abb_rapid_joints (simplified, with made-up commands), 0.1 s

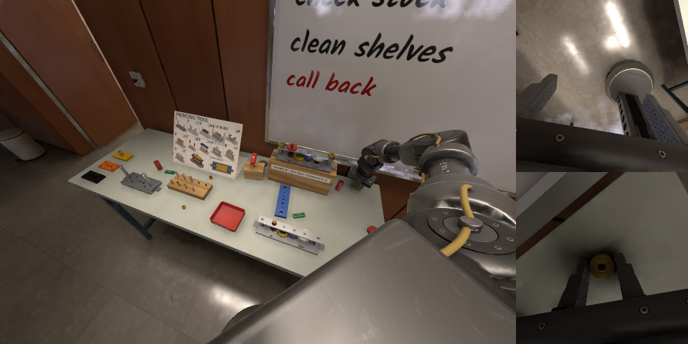R joints 65 71 -110 59 -42 0 -23, 389 -763 17, 8 -24 -97, -95 -32 0, 33. L joints -27 139 29 104 -70 39 135, 466 429 448, 0 0 -100, 0 -100 0, 110. Torso joints 874. Base. Head -28 46. Camera 122 -38 721, 61 -33 -72, -47 -88 0
T_ROB_R: MoveAbsJ [65.5,71.2,-110.2,58.7,-41.6,0.3,-23.3], v10, fine, tool0;
T_ROB_R: g_MoveTo 33.1;
T_ROB_L: MoveAbsJ [-26.7,138.6,29.3,104.4,-70.1,38.6,135.4], v10, fine, tool0;
T_ROB_L: g_MoveTo 110.0;
Set_torso [873.8];
Set_base [0.0,0.0,0.0];
Set_head [-27.9,45.9];

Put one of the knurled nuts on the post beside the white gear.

T_ROB_R: g_MoveTo 19.3;
Set_base [0.1,0.0,0.0];
